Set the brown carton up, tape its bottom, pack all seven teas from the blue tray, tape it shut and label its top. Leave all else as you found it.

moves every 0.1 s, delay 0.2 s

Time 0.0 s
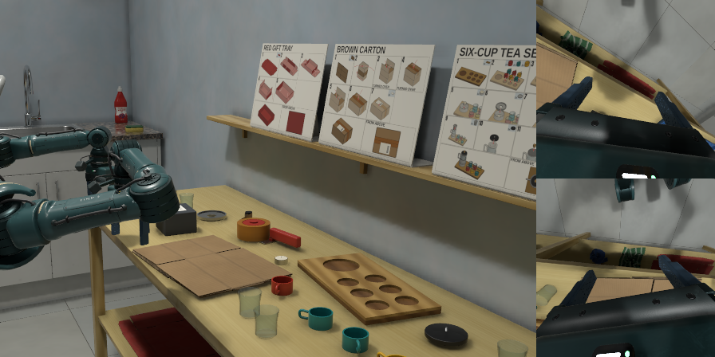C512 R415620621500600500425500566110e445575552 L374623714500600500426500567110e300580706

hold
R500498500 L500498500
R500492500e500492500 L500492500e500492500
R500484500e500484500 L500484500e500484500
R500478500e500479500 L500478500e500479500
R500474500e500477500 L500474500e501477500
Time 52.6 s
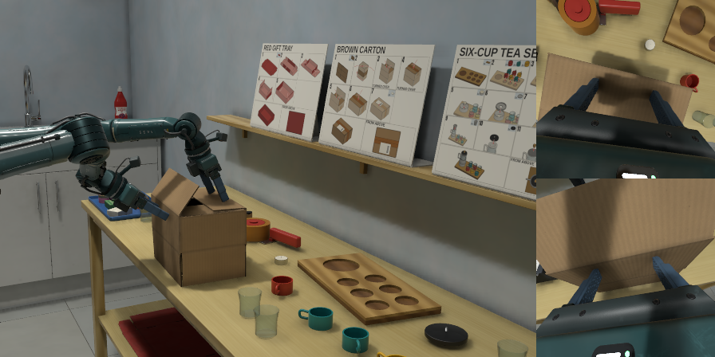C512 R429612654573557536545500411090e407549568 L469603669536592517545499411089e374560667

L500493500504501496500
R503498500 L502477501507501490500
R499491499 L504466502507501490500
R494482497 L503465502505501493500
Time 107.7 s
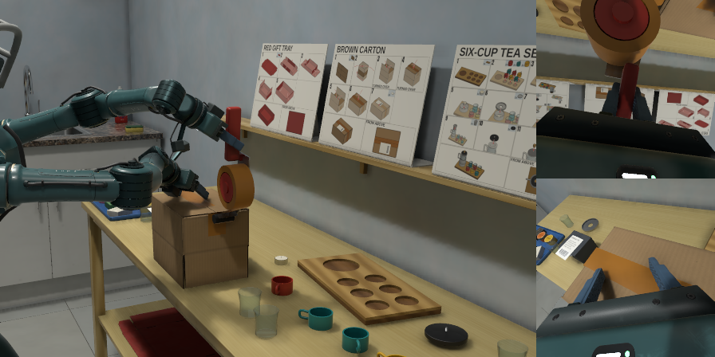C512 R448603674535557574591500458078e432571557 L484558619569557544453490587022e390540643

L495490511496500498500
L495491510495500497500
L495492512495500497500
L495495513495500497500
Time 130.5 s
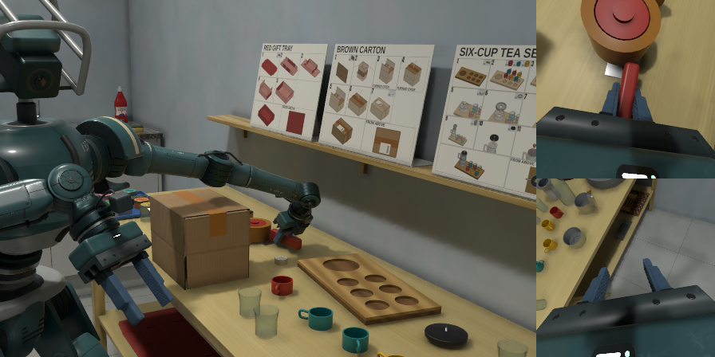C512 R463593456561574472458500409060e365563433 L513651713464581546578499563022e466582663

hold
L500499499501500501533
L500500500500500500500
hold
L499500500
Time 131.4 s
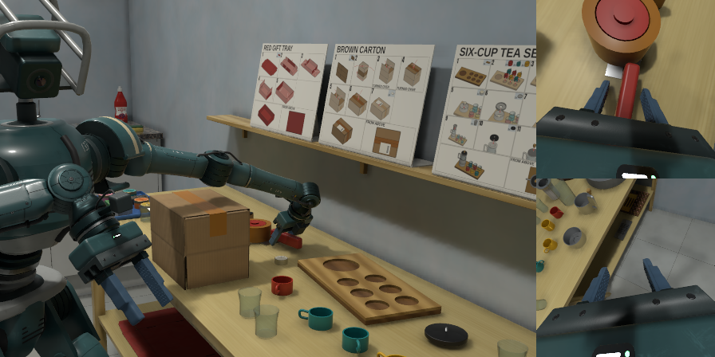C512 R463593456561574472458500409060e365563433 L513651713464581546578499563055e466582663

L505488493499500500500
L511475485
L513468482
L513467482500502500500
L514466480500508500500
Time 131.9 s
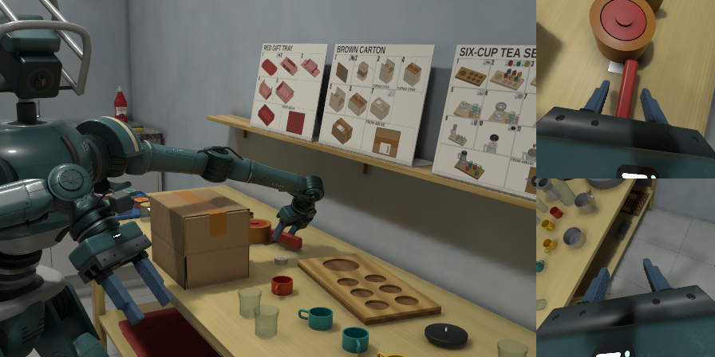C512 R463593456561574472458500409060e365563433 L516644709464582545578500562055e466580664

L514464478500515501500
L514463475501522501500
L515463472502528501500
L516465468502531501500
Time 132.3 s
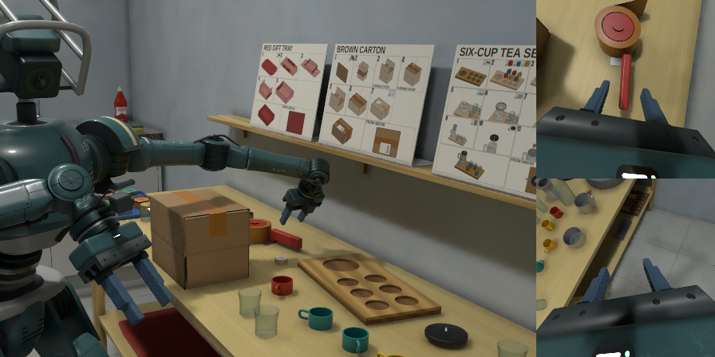C512 R463593456561574472458500409060e365563433 L522628700472581551587500549055e464573668

L517467465501532501500
L516472463501531501500
L516477462501530501500
L515482461501530500500
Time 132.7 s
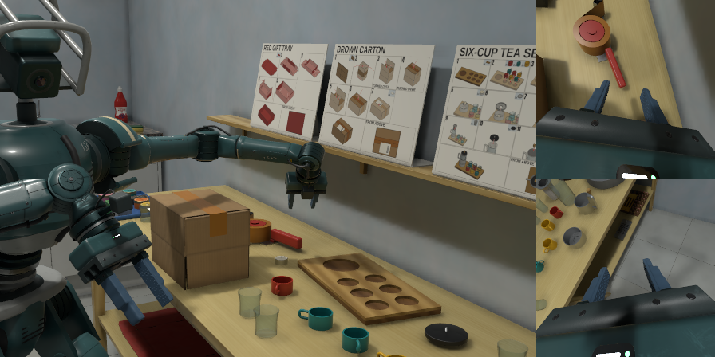C512 R463593456561574472458500409060e365563433 L529613686498579561600499505055e458568674

L515485459501529500500
L515488457500529500500
L515489455500530500500
L515490454500530500500
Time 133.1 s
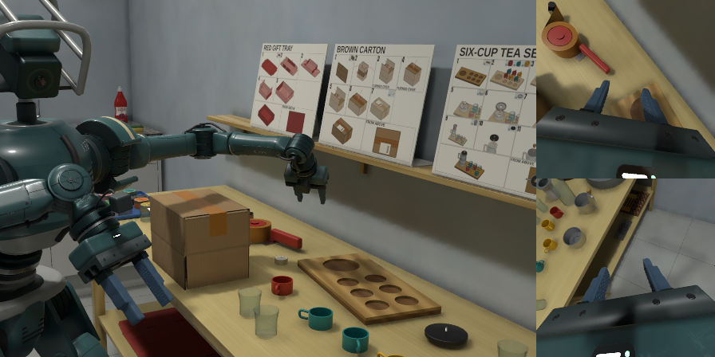C512 R463593456561574472458500409060e365563433 L536604666528578556590500456055e456566675

L514490452500531500500
L512491452500532500500
R500500500500500500503 L509491453500533500503
R503500503500497500500 L505492454500533501500
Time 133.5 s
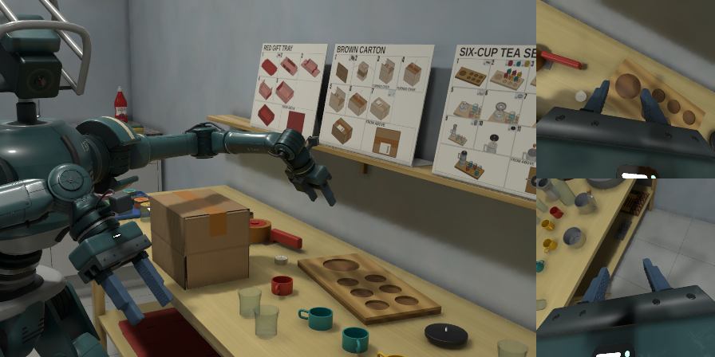C512 R463593456561574472458500409060e365563433 L541600648548577541565500424055e457566674

R507500506500494500511 L502493457500533501509
R513500512500489501500 L499494461499531501500
R517500516500484502508 L496496466499528501509
R520499519500481501500 L495497467499528501500
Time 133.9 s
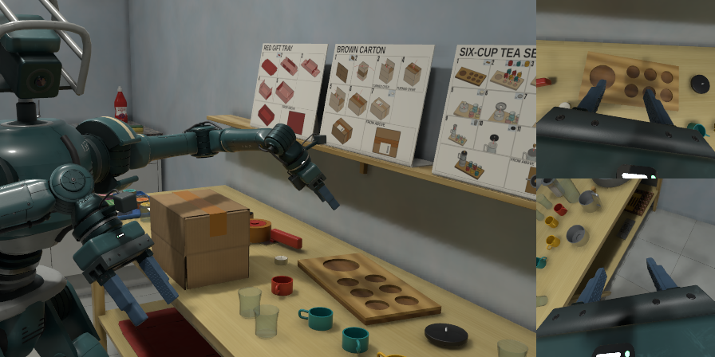C512 R465593458562575476464500407071e366563433 L543597629562577514521501402067e457566674

R520499519500481501508 L493497467500529501509e497496503
R519500519500481501500 L491496467500529501500
R519500519500481501508 L489497467500530501509
R519500518500482502500 L488498467500531501500
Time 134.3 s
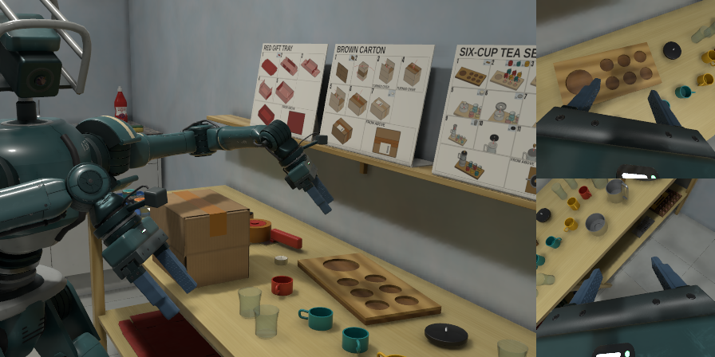C512 R473593466565576493490499400087e371563434 L540595614562578487479501402084e456565676

R519499518500482502508 L487497468499531501509
R519499519500481501500 L486496468499531502500
R518499519500481501507 L486496468500531502509
R518500518500482501500 L486497468500531501500
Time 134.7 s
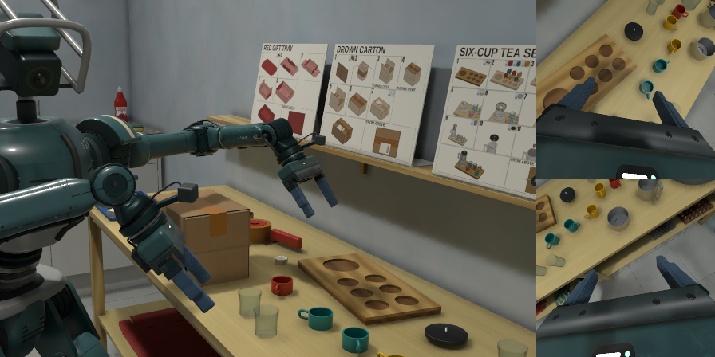C512 R481593474562578511518499402103e379563435 L534593600549578462438500421102e456565675

R517500517500483501500 L486498471500529501500
R510500511500489501500 L491498483500518500500e509498493
R503500504 L497499494e504497497
L499499500500501500500e501498501
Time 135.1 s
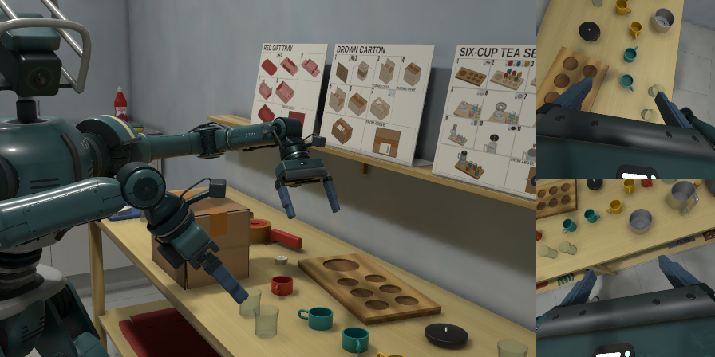C512 R488593482556579526543500410110e388564438 L529592587528579445411500454110e461566671

hold
hold
hold
hold
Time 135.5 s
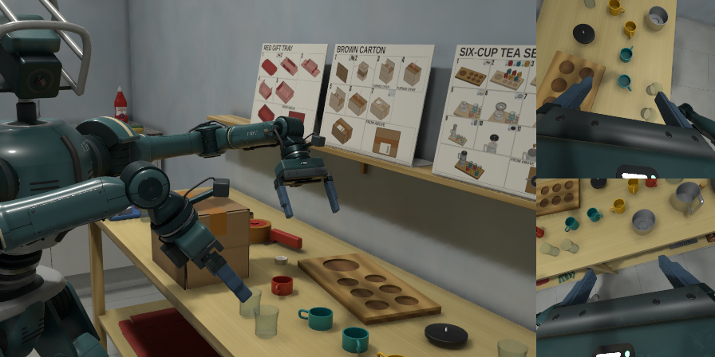C512 R489593482555579527544500410110e390565439 L528592587527579445410500456110e462565670

hold
L500501501
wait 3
B499500503
B495500510
B489500521
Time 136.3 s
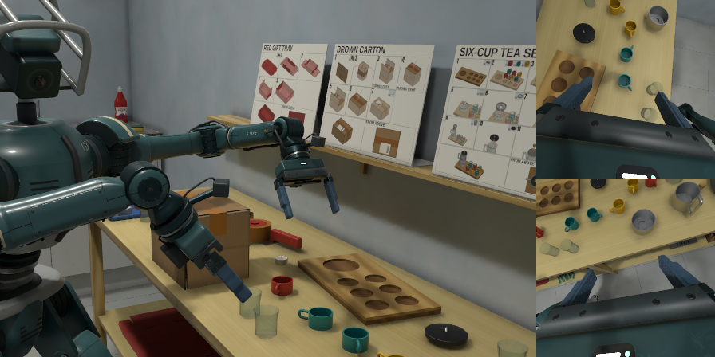C512 R489593482555579527544500410110e390565439 L528592587527579445410500456110e462565670

B484500532
B479500543
B474499552
B470499560
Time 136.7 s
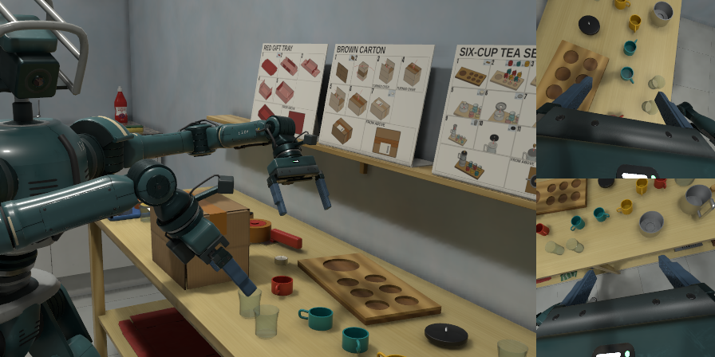C512 R490593490553579530549500413110e393565442 L523592598530579446413500451110e452565677

B466499567
B464499573
B462498576
B461498578
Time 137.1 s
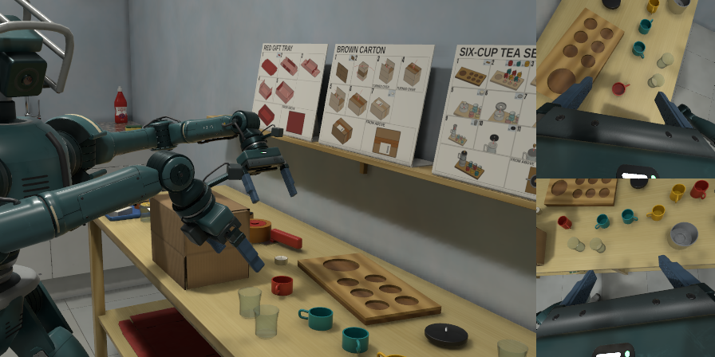C512 R490593517547579539563500423110e403565452 L504592628539579452423500437110e420565694

B460498579
B461498579
B462498576
B464498573
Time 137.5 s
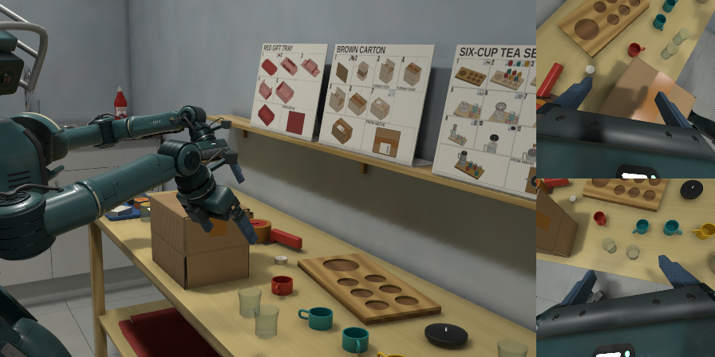C512 R481593555536579550581500442110e416565472 L466592667550579464442500419110e362565709

B467498567
B471499559
B475499551
L501500500 B479500541
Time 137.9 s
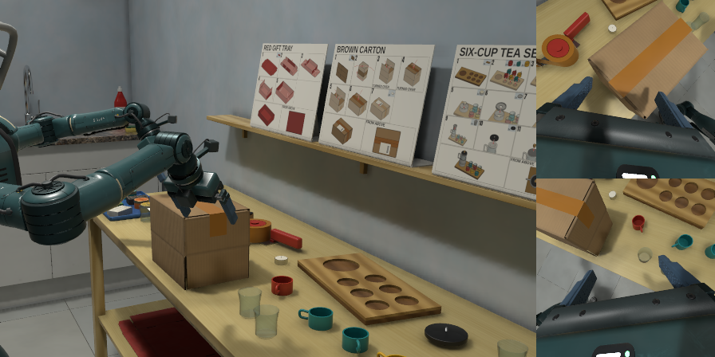C512 R468593581526579556591500458110e420564485 L432592687556579474458500409110e329565709

B484500532
B490500521
B496500510
hold
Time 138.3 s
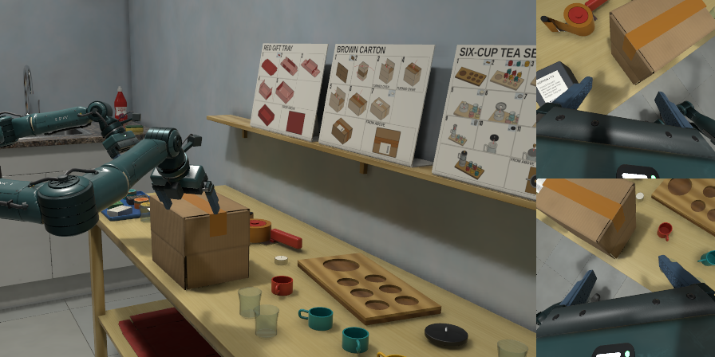C512 R457593597518579559596500471110e421564495 L408592698559579482471500404110e302565706

hold
hold
hold
R500514508510497498500 L507514493496503491500
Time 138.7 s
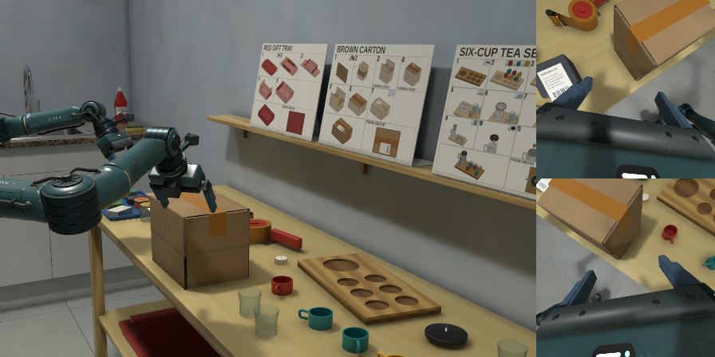C512 R456593599517579559596500472110e422564496 L405592699559579483472500404110e299565705

R501527515520493496500 L513527486492507481500
R500533517524492496500 L515533484490508477500
R500530517524492496500 L514531484490507477500
R500529516524493496500 L513530486490507478500
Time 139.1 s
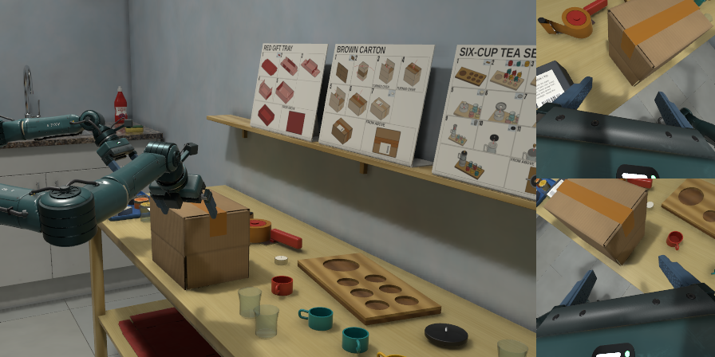C512 R456599602516569570597501477110e420571494 L408597696568569476467499405110e295567705

R500529514523493496500 L513528486491507478500
R500528514522493496500 L513527486491506478500
R500527514522493495500 L512527487491506479500
R499521509517495496500 L508519491494504484500
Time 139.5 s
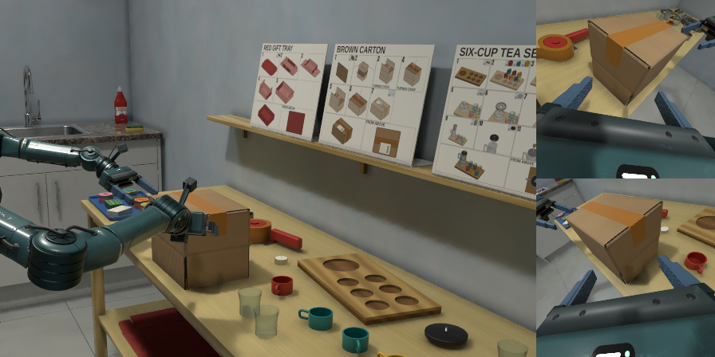C512 R456611609509540591599503489110e415589492 L414610690583540460457498410110e294575704

L503508497497502492500
R499500500 L500500499
hold
R500501501500500500500
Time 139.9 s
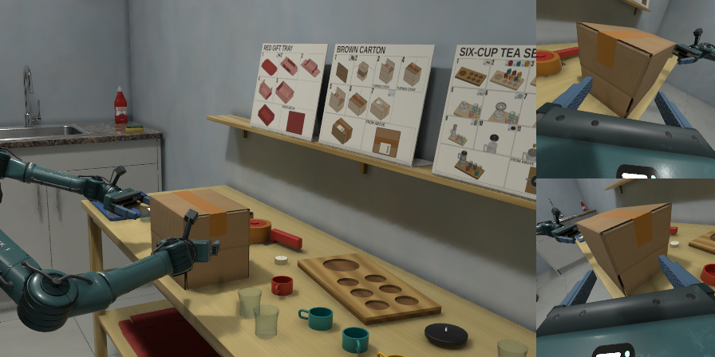C512 R456619612504517598600500495110e408608498 L417618687586517452452500412110e298589701

hold
R500500500
L500499500
hold
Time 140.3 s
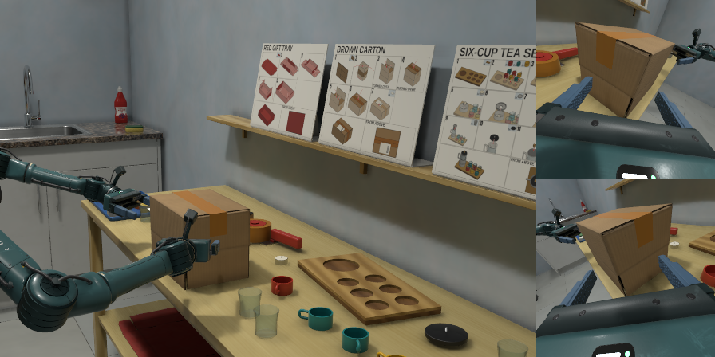C512 R456619613504517598600500495110e408608498 L417618687586517452452500412110e298589701

hold
R501503519 L516503490
R501506537 L531506482
R500506541 L533507480
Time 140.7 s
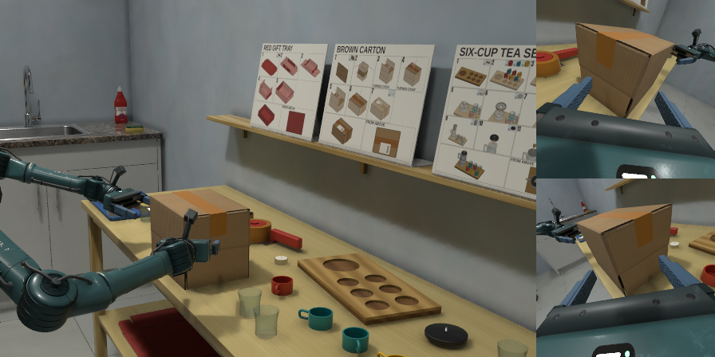C512 R456620615505517598600500495110e409608500 L419618685586517452452500412110e300590701

R499504531 L524504484
R497501521 L515502486501499500500
R496502514 L510501490
R496501511 L507502491
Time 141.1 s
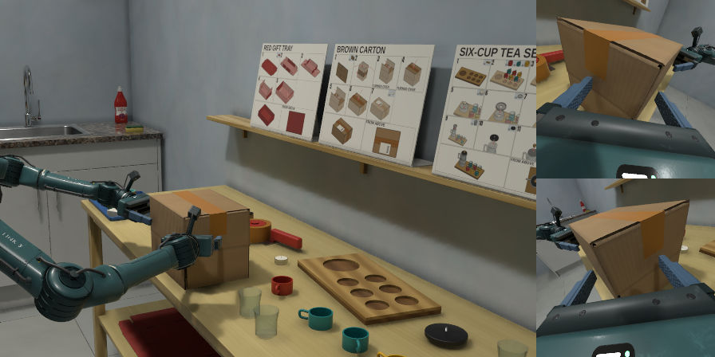C512 R455621629504517598600500496110e411609511 L430620679586517452452500412110e308594699

R496501510 L506501491
L504501490
R493500507
hold
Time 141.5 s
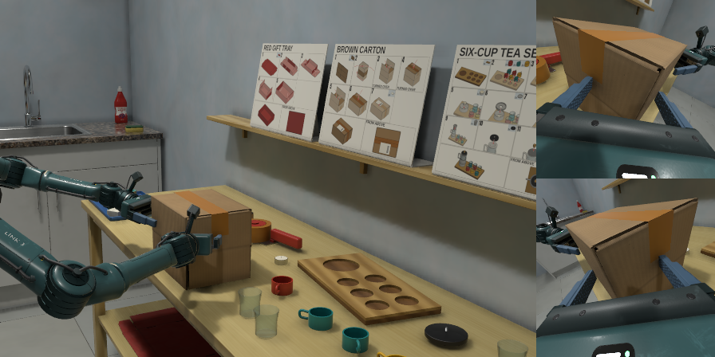C512 R456622632507517598600500493110e411609514 L433620677588518456455501411110e311594699

hold
R493488505500496503500 L501489491497505502500
R493476505499496506500 L500477492494504504500
R494470505499497509500 L501470494492503506500
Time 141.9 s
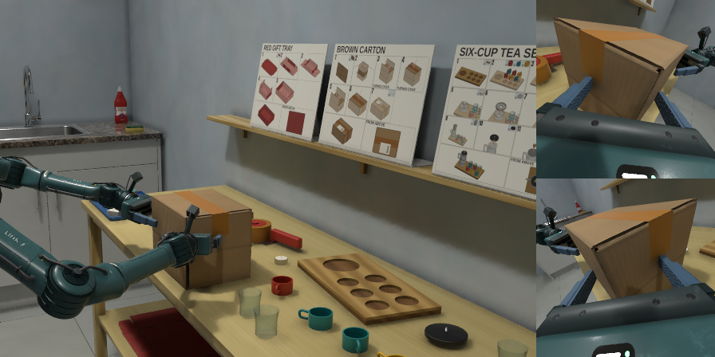C512 R456622632508517598600500492110e411609514 L433620677588518456456500410110e311595699

R494472505499498512500 L501472495491503508500
R496475507498499515500 L503474497488503509500
R498477508498499518500 L505477499486502511500e510479504
R500479509498501521500 L507480501484501513500e513479503
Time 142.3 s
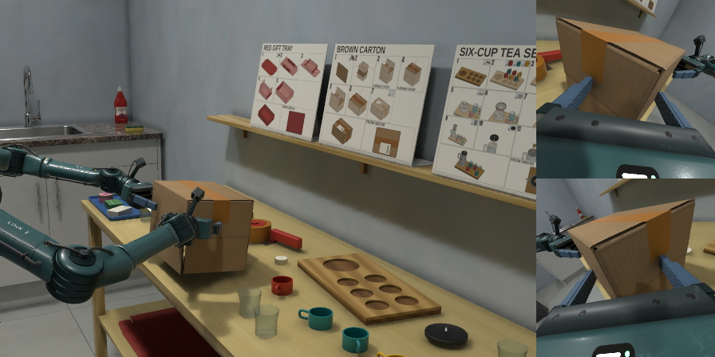C512 R455610632506520598598515491110e416601512 L433609677586520454456485411110e311586702

R501482510498502522500 L508482503484500514500e515481502
R503485511498503521500 L510486505484500514500e516485500
R505489512498504521500 L512489506484499514500
R508493512498505521500 L514493507485498514500
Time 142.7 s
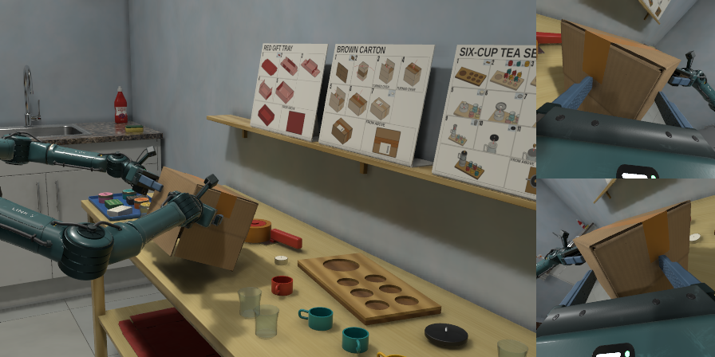C512 R457602635504525597589543485110e421591514 L436601680583525450463458417110e315577703

R509497513497505521500 L514497507485497514500
R509500513497506521500 L515501507485496515500
R510504513497507521500 L516504508486495516500
R511508512496507520500 L517507508487495516500
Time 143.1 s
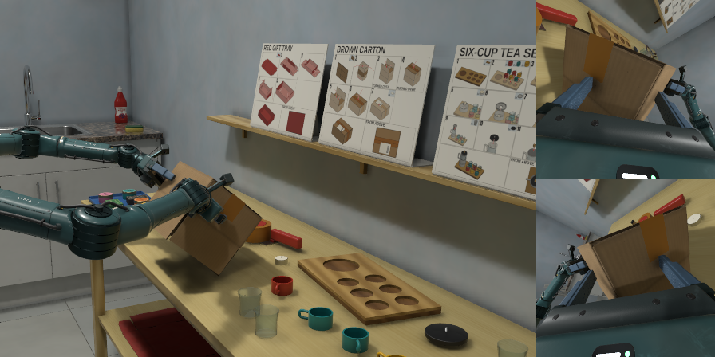C512 R462600639505531595571566475110e424583519 L441599685580531449479434428110e322573703

R511511512496507520500 L516511507487495515500
R510515511495508520500 L515516506487494516500
R509520510495508520500 L514519505488493516500
R507521508496506516500 L511521502490494513500
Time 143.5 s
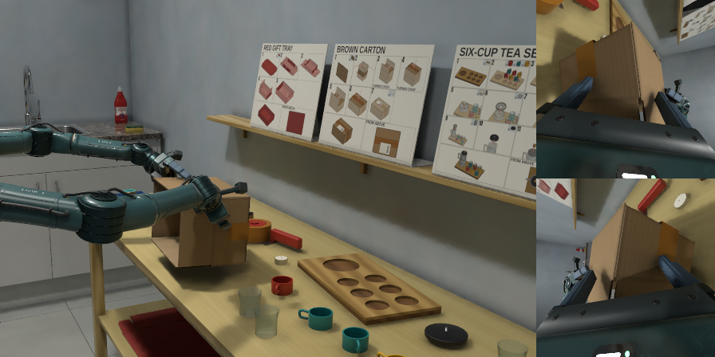C512 R468605643506540591546580462110e425579528 L447604690576541449503420440110e332570700

R503522506497505512500 L507522500493496510500
R499520505498503508500 L503523497495498507500
R498522505 L502526496
R499522505 L502527496
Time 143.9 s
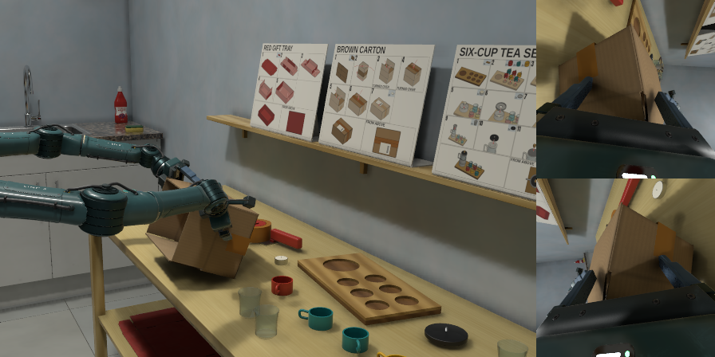C512 R471611645506547588526584453110e424578536 L451609692573547450520415451110e341571695

hold
hold
hold
R498514505 L501518496
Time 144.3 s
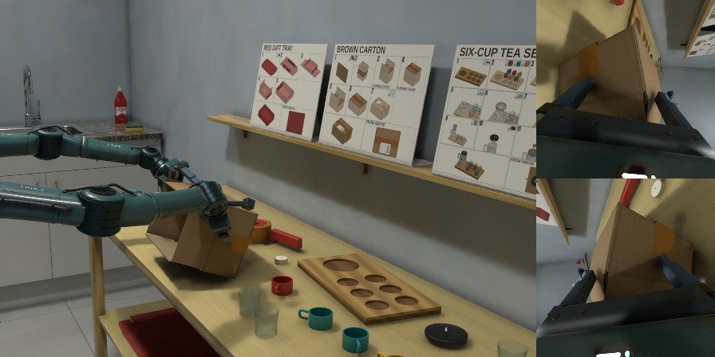C512 R471612644506547588525585453110e423579537 L451610692573546450520415451110e342572694

R496508504 L499512495
R493503502 L496508493
R489501500 L493505492
R486503499 L490507490
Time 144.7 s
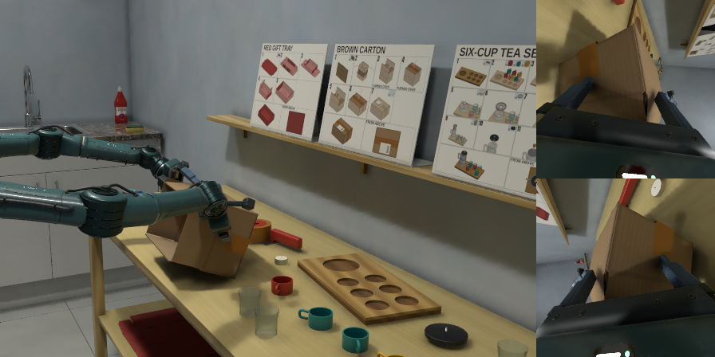C512 R471612644505547588525585453110e424579536 L450610692573546450521415451110e341571695

R484505498 L488509489e488496507
R484507498e501497488 L488511489
R485509498 L489513489
R486510498 L490515489
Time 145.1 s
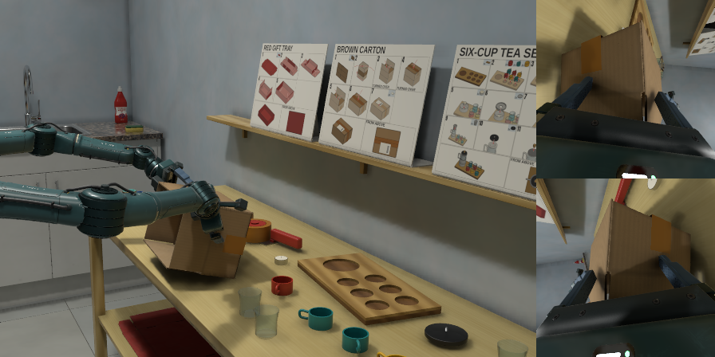C512 R466613642506548587524584452110e425577530 L445611689572547450522415452110e335569698

R486512498 L490516490
R491510501 L495514492
hold
hold
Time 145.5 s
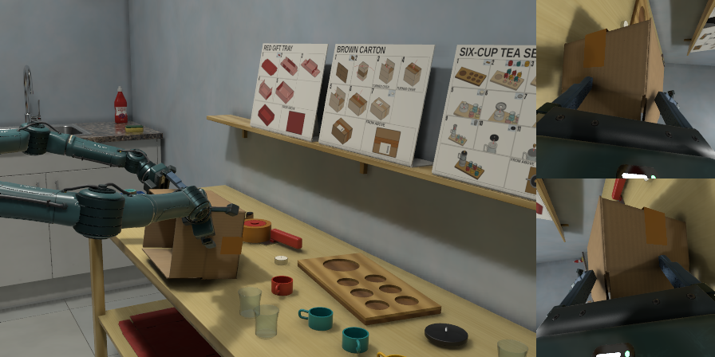C512 R461615639506548587524584452110e425576525 L440613687572547449521415451110e330569701

hold
R499493494 L495495502
R499488486501499500500 L489490508500500500500
R492485476497499497500 L476487509505500500500
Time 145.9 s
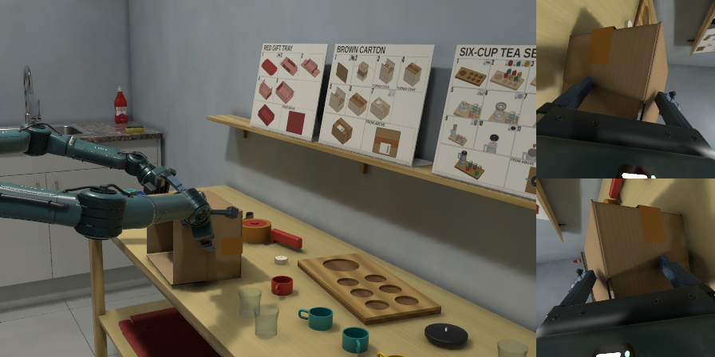C512 R461617640505549587524584451110e425576525 L440615687572548450523416452110e330570701

R479485471493499493500 L464486502510502501500
R471484469491498490500 L457485497513502501500
R467486470491498490500 L456486495514502501500
R472491476490500490500 L464491494514501501500
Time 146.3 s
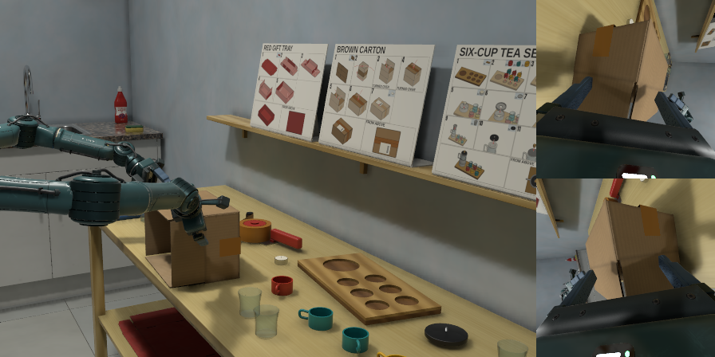C512 R455610629508554584531579447110e426567515 L429609689571554454523421443110e320565704

R477496481490501489500 L472495494515500501500
R480500485489501489492e489457505 L477499495515499501480
R482504488488503489500e496487501 L481503495516497501500
R486507492488505487500 L486506494518496501468
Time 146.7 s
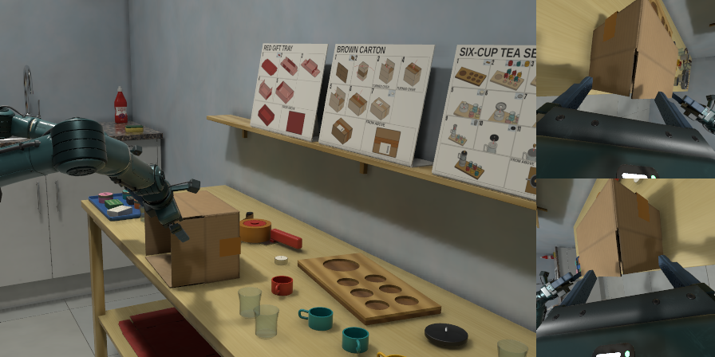C512 R444607619517563576543564437110e422543509 L414605686570563467523436427109e303558705

R490509495488506485500 L490509494520495501500
R490510498487507484500 L493511494521494500471
R492512501486508483492 L497513494522493500500e511503501
R495514504485508483500 L501515495523493501481e523506501
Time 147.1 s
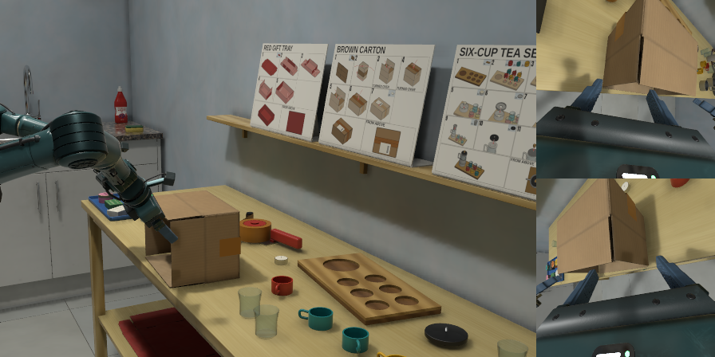C512 R438610616536570561549542424102e421540511 L408608683570570489529458414073e297555704

R504521511483508483492 L513519497524492502500
R513525520482509484500 L526523498525492502500
R512520517487506489492e491507554 L524518498518495502500
R505509508494503495500e494502525
